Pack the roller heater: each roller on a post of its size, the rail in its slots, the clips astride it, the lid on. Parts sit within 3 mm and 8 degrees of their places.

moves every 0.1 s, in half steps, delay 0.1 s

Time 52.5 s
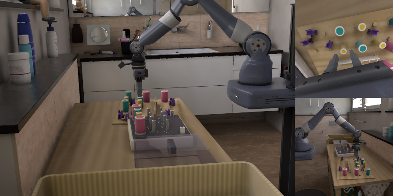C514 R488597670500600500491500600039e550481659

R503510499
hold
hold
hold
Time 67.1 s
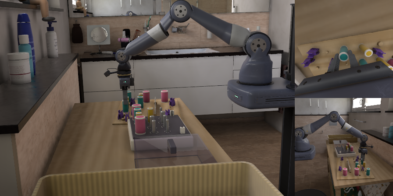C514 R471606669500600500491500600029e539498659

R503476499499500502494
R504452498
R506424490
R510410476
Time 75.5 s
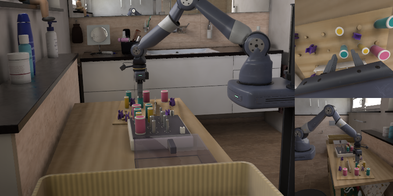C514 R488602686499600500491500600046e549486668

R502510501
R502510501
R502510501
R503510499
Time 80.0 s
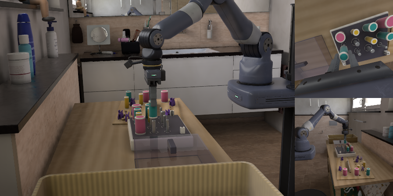C514 R504580557500600500491500600029e563481603

hold
R502498504
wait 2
R502510501
R503524502
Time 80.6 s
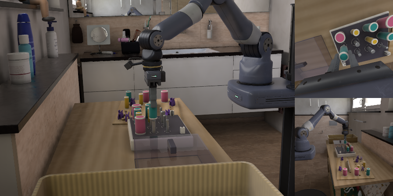C514 R504581557500600500491500600029e563482602

R502542504
R501554503
R501548503
R502534501
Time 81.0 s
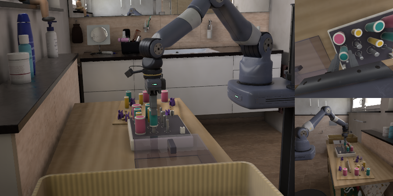C514 R504589557500600500491500600029e561486601

R502516501
hold
hold
R501500503500500500510
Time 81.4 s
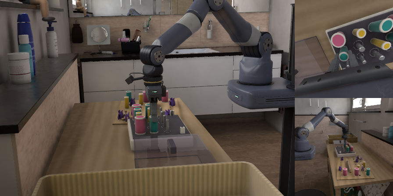C514 R504594557500600500491500600029e560488600

R501500503500500500509
hold
hold
hold
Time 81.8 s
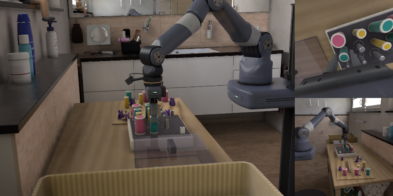C514 R504594557500600500491500600038e560488600

hold
hold
hold
R501496503
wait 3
R502480504
R502456504
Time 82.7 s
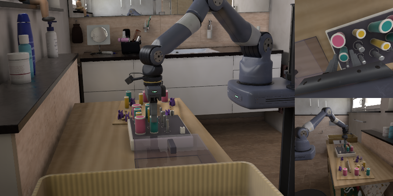C514 R504594557500600500491500600038e560488600

R503434514
R505428531500500500516
R509446566
R513472594
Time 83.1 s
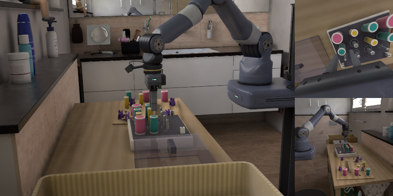C514 R504582560500600500491500600039e563481604

R514490607
R515496610
R513498609
R513498609500500500500
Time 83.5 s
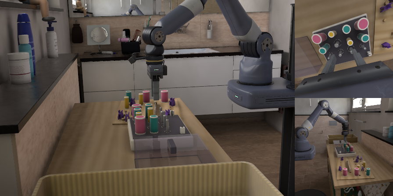C514 R506579582500600500491500600054e567470616

R514498607
R515498610
R514498612
R513498609
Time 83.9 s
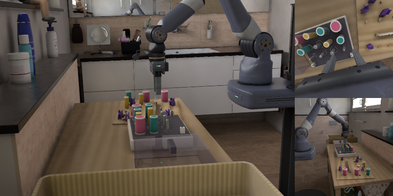C514 R509579605500600500491500600054e569464628

R513498609
R513500609
R513500606
R514498607
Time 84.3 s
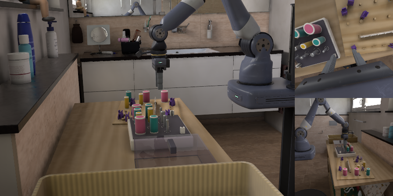C514 R511579628500600499491501600054e572461639

R514498607
R512500608
R513500606
R513498609
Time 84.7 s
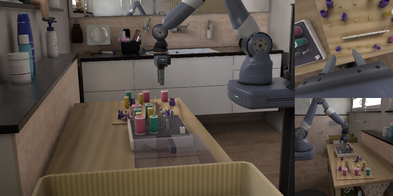C514 R514579652500600499491501600054e573459649

R513498606
R512500608
R513500606
R513500606
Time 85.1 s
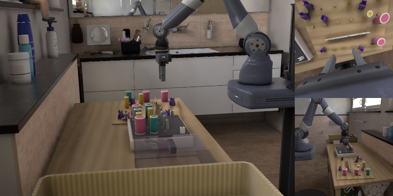C514 R516579675500600499491501600054e574460660

R514500607
R514502607
R513514602
R512532596
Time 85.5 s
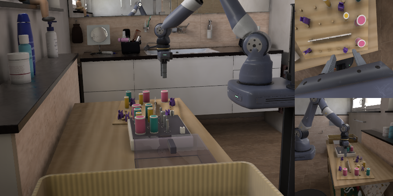C514 R519579698500600499491501600054e574462671

R510554576
R506570555
R502562527
R502546508
